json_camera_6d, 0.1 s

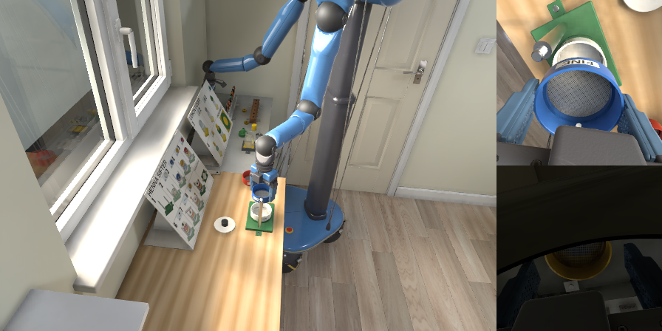R -227 -375 2114, -4 79 61, 11 -60 79, 94. L 57 106 1398, -3 79 61, -75 -42 51, 85. Base. Camera 1076, 4 -79 -61
{"right": {"position": [-0.227, -0.375, 2.114], "rotation": [-0.993, -0.099, 0.067, 0.114, -0.604, 0.789], "gripper": 0.094}, "left": {"position": [0.057, 0.106, 1.398], "rotation": [-0.662, 0.443, -0.605, -0.749, -0.424, 0.510], "gripper": 0.085}, "base": [0.000, 0.000, 0.000]}

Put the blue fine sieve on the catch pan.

{"right": {"position": [-0.227, -0.375, 2.114], "rotation": [-0.993, -0.100, 0.067, 0.114, -0.604, 0.789], "gripper": 0.094}, "left": {"position": [0.055, 0.134, 1.420], "rotation": [-0.662, 0.438, -0.608, -0.749, -0.423, 0.510], "gripper": 0.072}, "base": [0.000, 0.000, 0.000]}
